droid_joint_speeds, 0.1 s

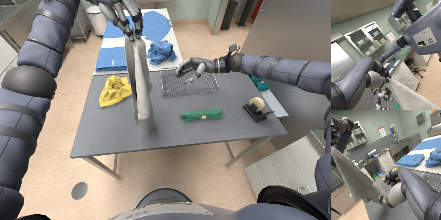R joints 85 48 -108 76 0 49 143, 568 -125 1136, -43 80 -42, 85 52 12, 40, tips 15 19 124, 21 74 125, 4 74 125, -13 75 121, -28 77 109. L joints 81 13 -38 54 129 -112 -63, 512 43 1341, -36 -44 -83, 52 64 -56, 0, tips 11 -44 124, 22 -49 125, 3 -52 126, -13 -47 122, -27 -49 110. Torso joints 829. Base. Head -6 54. Camera 123 -8 1531, 58 -6 -81, -10 -99 0

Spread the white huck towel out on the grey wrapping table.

[0.17, -0.25, -0.13, -0.21, -0.09, 0.27, 0.27, 0.58, 0.000, 0.000, 0.000, 0.000, 0.000, 0.000, 0.000, 0.000, 0.000, 0.000, 0.000, 0.000, 0.000, 0.000, 0.000, 0.08, -0.09, -0.10, -0.06, 0.12, -0.09, -0.03, 1.00, 0.000, 0.000, 0.000, 0.000, 0.000, 0.000, 0.000, 0.000, 0.000, 0.000, 0.000, 0.000, 0.000, 0.000, 0.000, -0.012, 0.000, 0.000, 0.00, 0.00, 0.00]
